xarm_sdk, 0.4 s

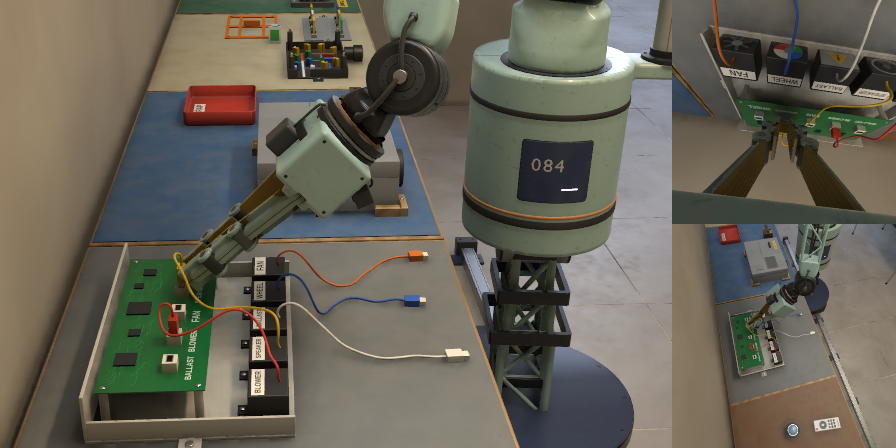R 706 -531 88, 8 -73 -68, 99 11 0, 15. Base. Camera 1744 -326 648, -90 -4 -43, -4 100 1
arm.set_servo_cartesian([706.4, -531.4, 87.9, -179.7, 46.8, 96.4])
arm.set_gripper_position(70)
base.move(0.0, 0.0, 0.0)

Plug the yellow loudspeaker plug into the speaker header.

arm.set_servo_cartesian([706.7, -531.3, 72.6, -179.4, 46.0, 96.4])
arm.set_gripper_position(0)
base.move(-0.1, 0.0, 0.0)
